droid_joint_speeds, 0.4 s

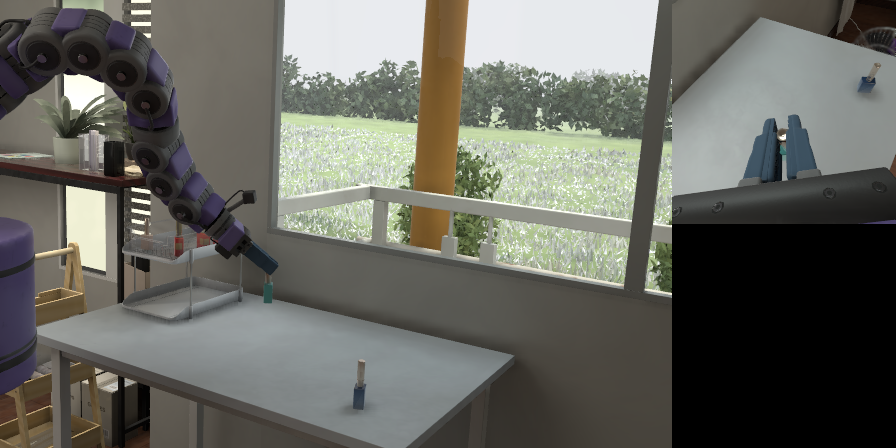R joints 57 16 24 30 20 -17 141, 184 -611 228, -3 -77 -64, -100 3 0, 12. Torso joints 182. Base. Camera -1369 -445 617, 96 -19 -18, -18 -98 5

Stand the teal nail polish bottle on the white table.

[0.07, 0.12, 0.04, -0.14, -0.04, 0.08, 0.20, 1.00, 0.000, 0.000, 0.000, 0.000]
